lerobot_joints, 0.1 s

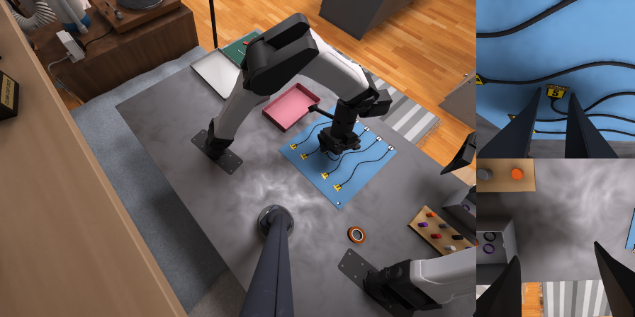R joints 0 26 74 81 87 -3, 399 -296 955, -2 5 -100, -5 100 5, 75. L joints 43 24 99 52 66 -78, 316 19 857, -22 -35 -91, 84 -54 1, 29. Camera -116 40 1462, 30 27 -91, 67 -74 0
{"right_j1.pos": -0.4, "right_j2.pos": 26.1, "right_j3.pos": 74.0, "right_j4.pos": 81.0, "right_j5.pos": 87.0, "right_j6.pos": -3.2, "right_grip.pos": 100, "left_j1.pos": 43.2, "left_j2.pos": 23.9, "left_j3.pos": 99.0, "left_j4.pos": 51.9, "left_j5.pos": 66.0, "left_j6.pos": -78.3, "left_grip.pos": 39}

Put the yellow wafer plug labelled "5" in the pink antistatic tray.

{"right_j1.pos": -0.4, "right_j2.pos": 26.1, "right_j3.pos": 74.0, "right_j4.pos": 81.0, "right_j5.pos": 87.0, "right_j6.pos": -3.2, "right_grip.pos": 100, "left_j1.pos": 43.2, "left_j2.pos": 23.5, "left_j3.pos": 99.7, "left_j4.pos": 51.4, "left_j5.pos": 66.0, "left_j6.pos": -78.0, "left_grip.pos": 33}
